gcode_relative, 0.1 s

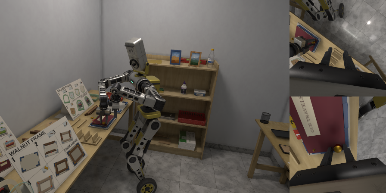R 381 113 51, 0 0 -100, -90 44 0, 34. L 338 368 237, -5 -26 -97, 19 95 -26, 36. Base. Camera 611 1634 846, -34 -88 -34, -94 34 6

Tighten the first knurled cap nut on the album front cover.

G4 P0
